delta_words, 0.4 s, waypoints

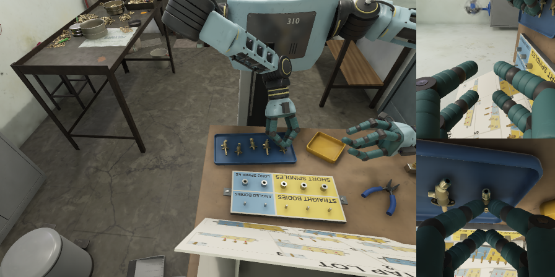R 201 531 459, 10 78 -61, 99 -1 15, 2, tips 19 -8 131, 19 10 131, -19 6 130, -19 -6 130. L 336 436 370, -100 0 -3, 0 100 0, 15, tips 19 16 131, 19 -16 131, -19 -16 131, -19 16 131. Base. Camera 567, -4 74 67, 100 6 0

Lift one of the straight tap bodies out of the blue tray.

R left 1 up 30 tipaway 3 cw 3 tipright 2 close 2t500507498i500489495m500492496r500508496 L open 1t500499500i500500500m500500500r500500500 B500500500
